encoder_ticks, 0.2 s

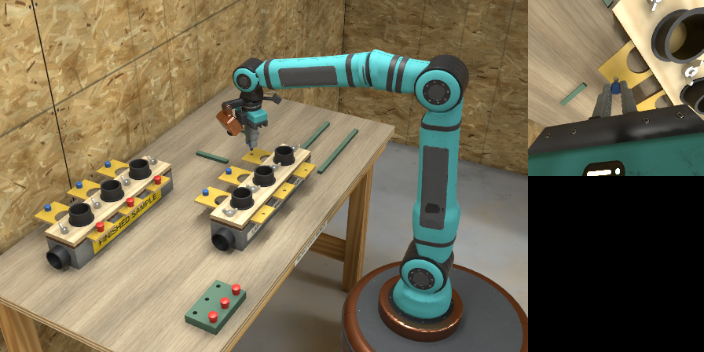R joints 0 -1 104 0 76 -60, 647 -3 125, 0 1 -100, -86 51 0, 17. Base. Camera -120 1549 1157, 35 -75 -56, -91 -42 -1
2053,2041,3232,2051,2915,1367,17,0,0,2048

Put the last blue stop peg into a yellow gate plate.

2053,2045,3248,2051,2895,1367,0,0,0,2048
